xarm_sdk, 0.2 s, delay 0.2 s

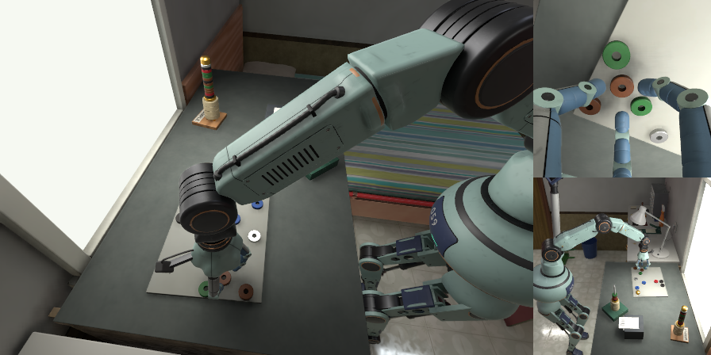R 558 277 50, 0 0 -100, 17 -99 0, 41, tips 0 -29 146, 24 14 146, -25 14 147. Base. Camera 445 460 573, 12 -66 -74, -97 -24 5
arm.set_servo_cartesian([558.1, 276.6, 49.6, -179.9, -0.2, 9.7])
arm.set_gripper_position(246)
arm.move_thumb(0.0, -28.8, 146.3)
arm.move_index(24.3, 14.0, 146.4)
arm.move_middle(-24.9, 14.4, 146.6)
base.move(0.0, 0.0, 0.0)

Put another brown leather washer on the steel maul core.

arm.set_servo_cartesian([556.9, 275.4, 22.2, -179.9, -0.2, 9.8])
arm.set_gripper_position(247)
arm.move_thumb(0.0, -29.6, 146.6)
arm.move_index(24.4, 14.0, 146.4)
arm.move_middle(-25.2, 14.3, 146.7)
base.move(-0.2, -0.2, 0.0)
